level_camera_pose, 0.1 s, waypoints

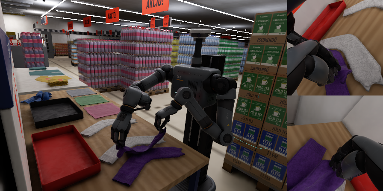R -75 428 663, 1 100 1, -43 1 -90, 0, tips 16 52 118, 24 55 124, 6 57 124, -13 51 121. L 117 427 817, 0 100 1, 98 0 22, 0, tips 17 -52 117, 24 -55 123, 6 -57 124, -13 -53 121. Base. Camera 537, 1 29 96, 100 -4 0
R481607416501600501457501410000t500500500i500500500m500500500r500500500 L529607454500600501598500522000t500500500i500500500m500500500r500500500 B500500500

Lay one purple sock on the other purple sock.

R483608413500600500457500410000t506523486i498479490m500489495 L532608451501600500597499522000t505480488i498519491m500510495
